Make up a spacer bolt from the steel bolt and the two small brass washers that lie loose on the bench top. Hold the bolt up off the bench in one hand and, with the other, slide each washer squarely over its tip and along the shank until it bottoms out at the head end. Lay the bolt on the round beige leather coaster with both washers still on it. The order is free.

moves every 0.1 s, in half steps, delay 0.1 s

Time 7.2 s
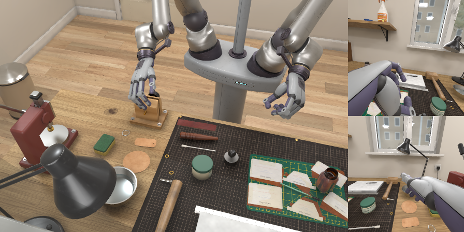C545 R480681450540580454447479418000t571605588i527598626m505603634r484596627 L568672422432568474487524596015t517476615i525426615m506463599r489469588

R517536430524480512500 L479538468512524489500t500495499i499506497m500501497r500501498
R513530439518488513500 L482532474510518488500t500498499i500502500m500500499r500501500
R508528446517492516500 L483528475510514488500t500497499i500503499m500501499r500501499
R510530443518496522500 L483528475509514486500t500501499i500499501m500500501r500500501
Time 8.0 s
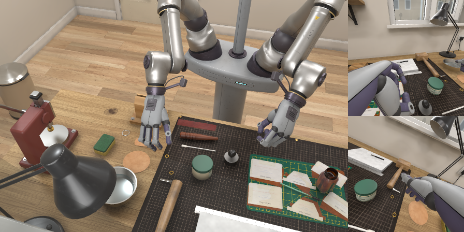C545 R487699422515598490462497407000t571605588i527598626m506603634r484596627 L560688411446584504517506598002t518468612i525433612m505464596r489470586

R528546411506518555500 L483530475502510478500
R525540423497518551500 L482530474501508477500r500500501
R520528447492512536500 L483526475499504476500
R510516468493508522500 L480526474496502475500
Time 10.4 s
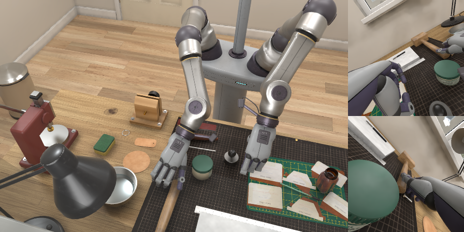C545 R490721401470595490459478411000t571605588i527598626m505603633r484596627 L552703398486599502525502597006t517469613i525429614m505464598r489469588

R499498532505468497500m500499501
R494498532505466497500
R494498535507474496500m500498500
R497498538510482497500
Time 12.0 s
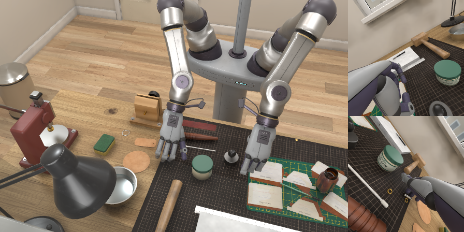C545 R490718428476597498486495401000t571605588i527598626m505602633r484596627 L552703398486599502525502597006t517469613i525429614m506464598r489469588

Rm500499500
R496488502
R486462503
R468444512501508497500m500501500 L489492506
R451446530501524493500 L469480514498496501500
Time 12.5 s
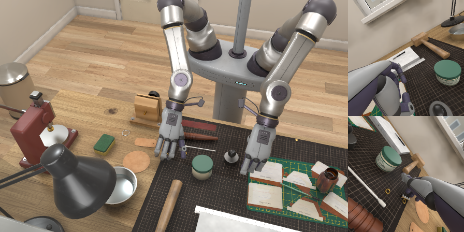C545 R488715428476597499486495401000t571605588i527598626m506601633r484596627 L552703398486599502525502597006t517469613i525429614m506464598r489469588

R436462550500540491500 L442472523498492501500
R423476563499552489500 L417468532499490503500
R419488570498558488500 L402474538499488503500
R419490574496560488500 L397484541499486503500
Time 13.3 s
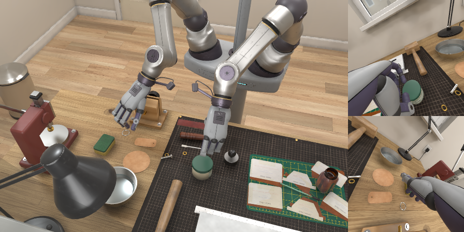C545 R458704455494600504423498437000t571605588i527598626m506602633r484596627 L517697412483599499509502600006t517469613i525429614m505464598r489469588

R425492569492558497500 L412554535501484497500
R429492567493556499500 L418560534499484498500
R442492557494548501500 L435554527499488498500
R457494543495536503500 L454542520499492498500
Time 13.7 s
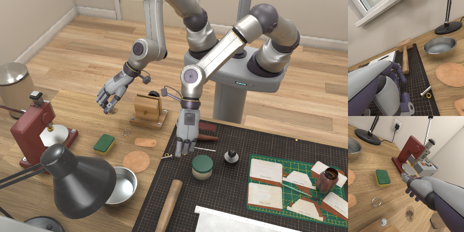C545 R442702470498600499403498476000t571605588i527598626m506602633r484596627 L498708420485599498497502600006t517469613i525429614m506464598r489469588

R476496524496520502500 L476524510500494500500
L490510503
hold
hold
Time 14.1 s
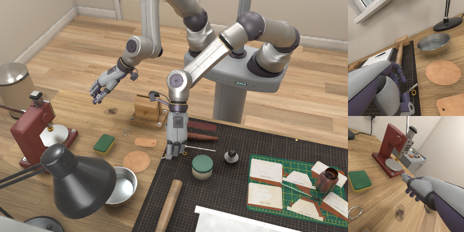C545 R436701476497600496400497494000t571605588i527598626m505602633r484596627 L491715423486599497492502600006t517469613i525429614m506464598r489469588

hold
Rt502497502i500501502
R500500500t511478516i500505507m500488499r501494500
Rt507442536i501511511m500466495r502474497
Rt477412546i501513509m500448480r504451483
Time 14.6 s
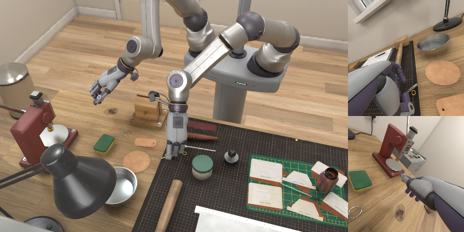C545 R436701476497600496400497494000t575601591i527600628m505600633r484595627 L491715423486599497492502600006t517469613i525429614m505464598r489469588

Rt439405533i501510505m500449469r504448470
R500500500500502500500t441434514m500470476r503461467
Rt467467500m500488487r501481477
Rt491487497m500494492
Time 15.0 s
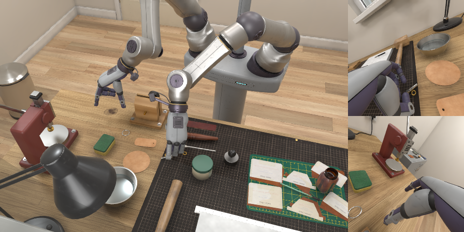C545 R436701476497600496400497494061t532500639i528614638m505542606r489539601 L491715423486599497492502600006t517469613i525429614m505464598r489469588

Rt493495498r500497495
Rt493507500i499494500 L504506498500492500500
Rt495515501i499489501r500499498 L508518494500478500500
Rt499515501i499487501 L509528491500472500500
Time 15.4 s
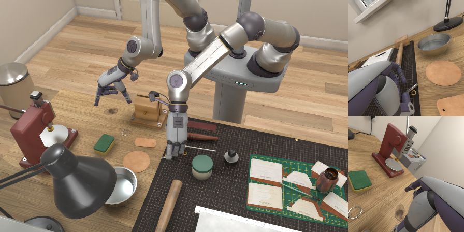C545 R436701476497600496400497494068t518490636i528613638m506536599r489531589 L492715423486599497490502599006t517469613i525429614m506464598r489469588

Rt500512500i499488500 L508534494499474498500
Rt500509494i499489497 L507532496499482498500
Rt500511486i499491492 L504524498
Rt500513480i499489482 L501514497
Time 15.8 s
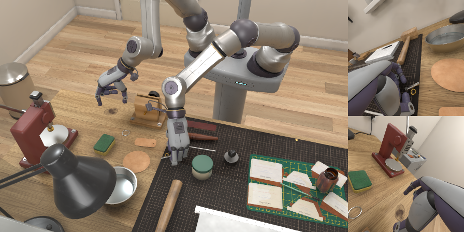C545 R436701476497600496400497494042t517508636i527597638m505536599r489531588 L493722421487599494472502596006t517469613i525429614m505464598r489469588

Rt500510484i499488478
Rt500510489i500489484 L500506500500500500500
Rt499509494i499490492
Rt500509497i499490498 Lt500500501
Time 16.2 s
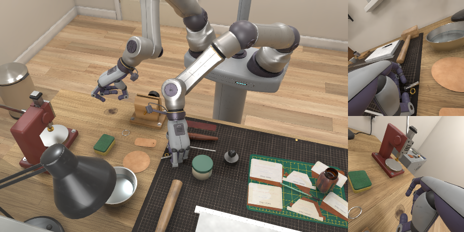C545 R436701476497600496400497494020t517522616i526582616m506536599r489531588 L493723421487599494471502596006t517469612i525429614m505464598r489469588

Rt500504498i500494499
Rt500502500 Lt501500502
Rt500503499i500497498m500500498r500500498
Rt500500499i500498500m500501500r500501500
Rt500501499i500497499m500500499r500500499 Lt500495501i499505501
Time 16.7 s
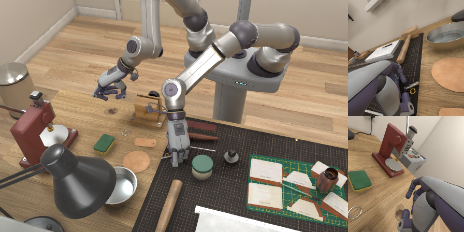C545 R436701476497600496400497494007t517531613i525572613m505536598r489531587 L493723421487599494471502596006t517469613i525429614m505464598r489469588

Rt501505498i500493497m500498496r500499496 Lt500495500
Rt500501500i500499500m500499500r500499500
Rt500499501i500502502m500500502r500500502 Li499505499
L500506500i499506499
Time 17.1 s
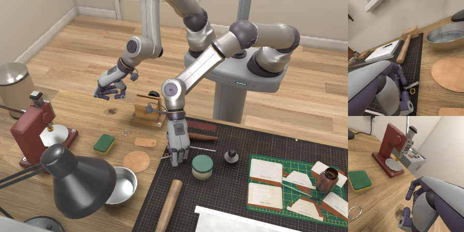C545 R436701476497600496400497494002t517533612i525568612m506535596r489530586 L493723421487599494471502596000t517465612i524434615m505464598r489469588

Lt500498501
Lt500497501i499505500
Lt501496501i500505501
Lt501500500i500501500
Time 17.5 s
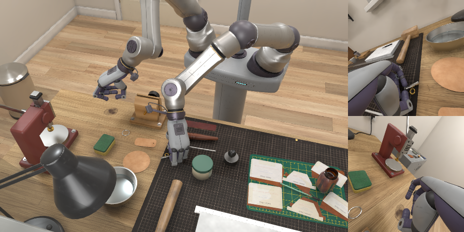C545 R436701476497600496400497494006t517531613i525571614m505536599r489531588 L493723421487599494471502596000t517464613i524440614m505464598r489469588

Lt501498499i500502498m500501497r500501497
Li500502497m500502495r500501495
Li500502498m500502495
Lm500501495r500501495
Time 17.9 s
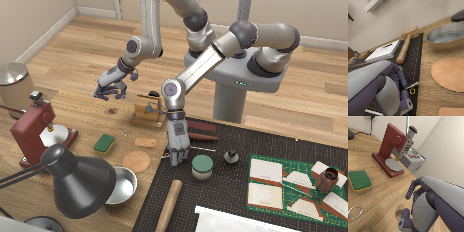C545 R436701476497600496400497494006t517531613i525571614m505536599r489531588 L493723421487599494471502596000t517462612i524440614m505465595r489470584

hold
hold
L504490500
R503498496 L509470500501502502500m500501499r500500499
R518482486498498501500 L521442498502506508500t500497499i500504498m500501498
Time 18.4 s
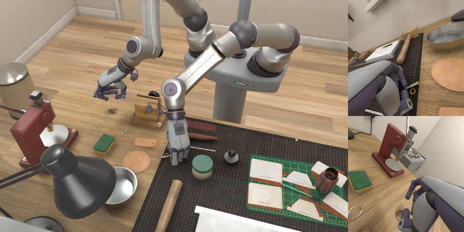C545 R436701476497600496400497494006t517531613i525571614m505536599r489531588 L494722421487599494471502596000t517462613i524440614m506466591r489471581

R538462473496498505500 L538424496507512517500i500505498r500500498
R561446457494498505500 L558424490510520531500t500496498m500501497r500501497
R577444444493498504500 L568436487513526543500t500496497i499506497m500501497r500501496
R586450437493500504500 L570448488516526548500t500495497m500501496r500500496
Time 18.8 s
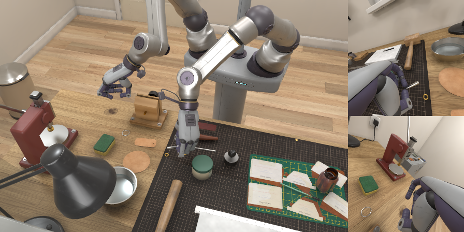C545 R444694470495600493400495493006t517531613i525571614m506536599r489531588 L501708420474596499480495598000t517461614i524440614m505467589r489471579

R590460435493500504500 L566454492519522549500t500495496i499506496m500500496r500500497
R594476433496502502500 L562464493517520545500t500494495i499507496m500500496r500500497
R595490432498504501500 L554468492515516542500
R594510430500504500500 L550476492514514540500t501493494m500500497r500500497
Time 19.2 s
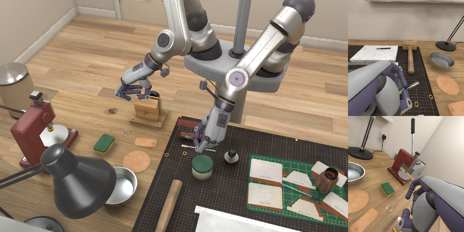C545 R463685456493599488400492494006t517531613i525571614m506536599r489531588 L514697418444581517502481598000t517461614i524441613m506467584r489471575

R594526430500506500500 L550476492513516538500m500500496r500500497
R590544435502508499500 L553480490514518540500
R586554439501508497500 L558482490518520543500
R579564440498510496500 L559482487518522547500
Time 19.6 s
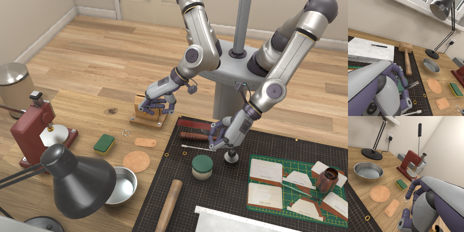C545 R484690440492599489400492499006t517531613i525571614m506536599r489531588 L524690417426559532520474594000t517461614i524441614m506467580r489472571

R575572445498510496500 L562484485516526548500
R569578450498510496500 L565488486513530547500
R561576457495512496500 L566494488513534545500
R547560469495510496500 L553498490510530536500
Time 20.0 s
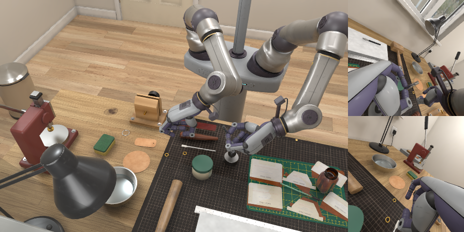C545 R501705428494599489400495507006t517531613i525571614m505536599r489531588 L537685415419527552546475585000t517461614i524441614m506468579r489472571

R528542481495506496500 L539502493504524525500
R511520492 L519502497500514513500
R504506495
hold
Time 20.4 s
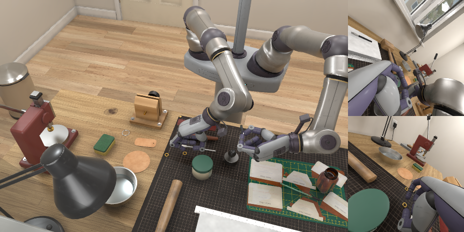C545 R508716424496599487401498512006t517531613i525571614m506536599r489531588 L547684415426510566564483575000t517461614i524441614m506468579r489472571

hold
hold
R485518506
R473534512 L500500500
